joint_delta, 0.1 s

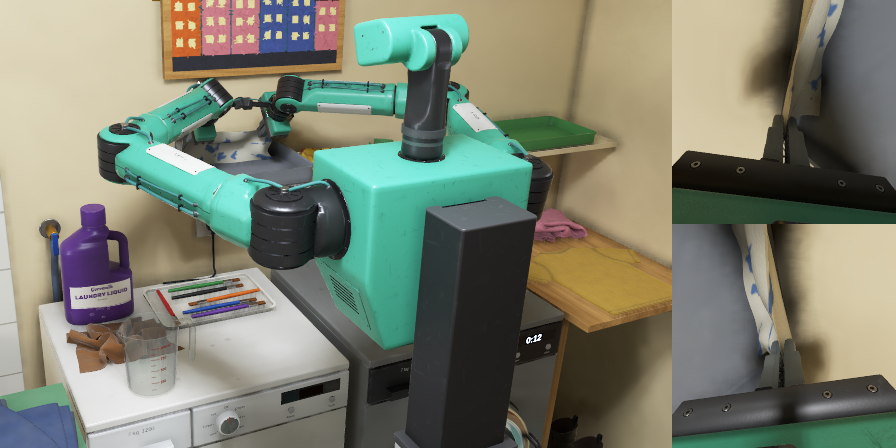R joints 100 17 -98 71 56 -61 -25, 857 -62 414, 77 1 -64, 64 0 77, 3. L joints 95 25 -89 75 52 -63 -32, 859 132 419, 77 0 -63, -63 2 -77, 3. Torso joints 782. Base. Camera -1011 776 991, 80 -46 -38, -48 -88 5

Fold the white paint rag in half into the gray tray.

R497514497537485489525497 L494513498534487491522503
